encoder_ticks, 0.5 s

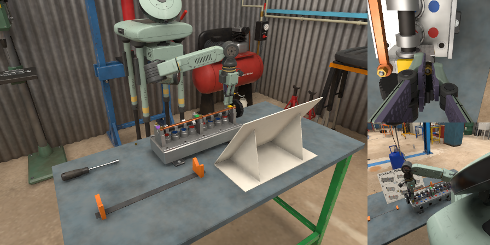R joints 44 108 -71 100 -69 105 -29, 687 73 175, 0 0 -100, -100 0 0, 7. Torso joints 601. Base. Camera 1553 -669 652, -77 44 -47, 51 86 -3
2552,3272,1237,3186,1263,3237,1723,7,601,0,0,2048

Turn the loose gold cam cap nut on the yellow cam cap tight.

2559,3301,1212,3180,1287,3210,1953,5,601,0,0,2048
